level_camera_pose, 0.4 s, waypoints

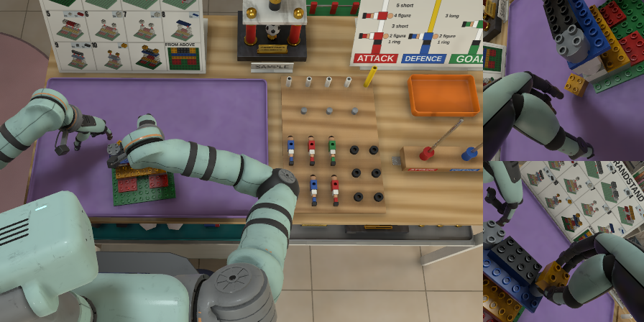R -213 1006 428, 0 100 0, -15 0 99, 26, tips 13 20 104, 20 59 105, 6 59 105. L -374 1080 451, -27 95 -15, -83 -31 -47, 49, tips 13 3 105, 13 -82 105, 5 -36 62. Base. Camera 1949, 0 94 35, 100 0 0
R447751357500600500485500599026t500500500i500500500m500500500 L407770363473595485417469453049t500500500i500500500m500500500 B500500500

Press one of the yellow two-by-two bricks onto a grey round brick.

R447752357499600500486500599012t501516495i499492498m499492497 L406770363473595485417469453050t500501500i499500499
